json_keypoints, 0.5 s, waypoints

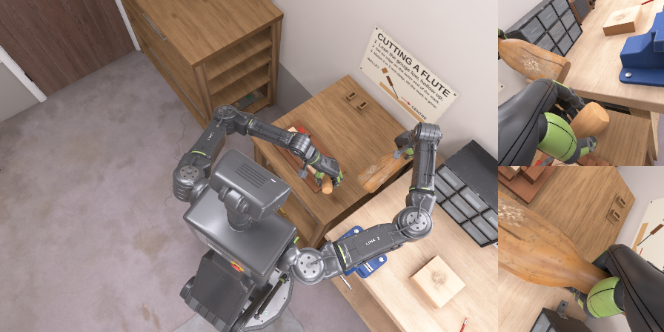R 627 -310 1078, 5 -49 -87, 44 79 -42, 0, tips 15 45 121, 21 49 125, 4 44 122, -12 47 122, -28 49 109. L 395 -121 1007, -12 -19 -97, -44 89 -12, 32, tips 16 -22 124, 22 -70 125, 4 -68 125, -12 -64 122, -27 -65 109. Base. Camera -173 -203 2278, 33 26 -91, 59 -81 -2
{"right": {"points": [620.9, -251.7, 1182.1, 622.4, -318.3, 1081.7, 631.1, -302.4, 1073.3], "thumb": [14.6, 45.4, 120.8], "index": [21.5, 48.5, 125.0], "middle": [4.0, 44.0, 122.4], "ring": [-12.2, 47.2, 121.9], "little": [-27.9, 49.2, 109.0]}, "left": {"points": [408.7, -98.2, 1123.7, 383.3, -98.4, 1003.6, 406.4, -144.5, 1010.0], "thumb": [16.1, -22.2, 124.3], "index": [21.8, -70.2, 125.4], "middle": [4.0, -68.3, 125.3], "ring": [-12.2, -64.1, 121.7], "little": [-27.3, -64.8, 109.0]}, "base": [0.0, 0.0, 0.000]}

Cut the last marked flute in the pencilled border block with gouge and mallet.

{"right": {"points": [595.2, -254.2, 1200.7, 578.6, -309.9, 1095.2, 583.1, -292.2, 1087.1], "thumb": [23.6, 78.4, 100.8], "index": [16.5, 11.5, 99.0], "middle": [5.1, 36.1, 117.3], "ring": [-12.2, 47.3, 121.9], "little": [-27.8, 49.2, 109.0]}, "left": {"points": [447.2, -72.7, 1126.5, 417.4, -95.6, 1011.0, 445.1, -120.0, 1014.7], "thumb": [18.0, -58.7, 111.0], "index": [20.6, -47.6, 118.4], "middle": [4.8, -56.9, 121.2], "ring": [-11.6, -58.1, 119.8], "little": [-27.4, -65.4, 109.0]}, "base": [0.1, 0.1, 0.000]}
